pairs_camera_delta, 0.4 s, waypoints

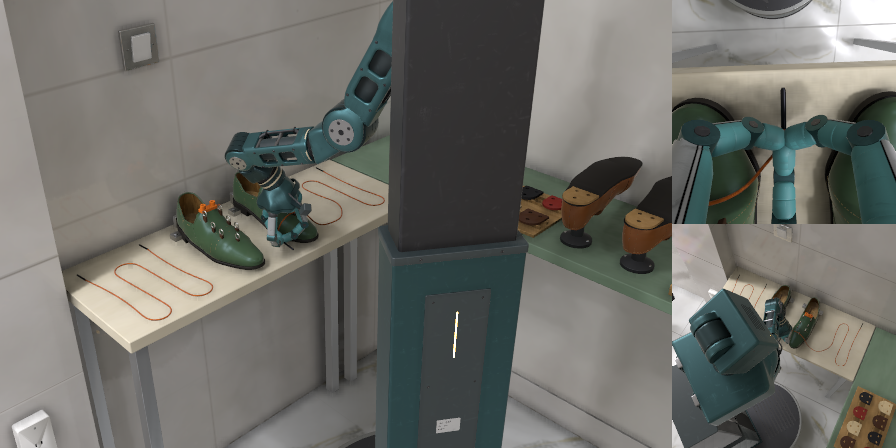R -123 41 1783, 1 87 49, -98 11 -18, 0, tips 0 -7 138, 7 4 138, -6 4 136. Base. Camera 934, -1 -87 -49

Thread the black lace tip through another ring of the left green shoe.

position x=+4 y=-33 z=+2 rotation rx=+0.9 ry=-22.8 rz=-7.0 thumb thumb_x=+0 thumb_y=+9 thumb_z=-6 index index_x=-11 index_y=-6 index_z=-8 middle middle_x=+8 middle_y=-4 middle_z=-7 | base forward=+0 left=+0 turn_left=+0.0
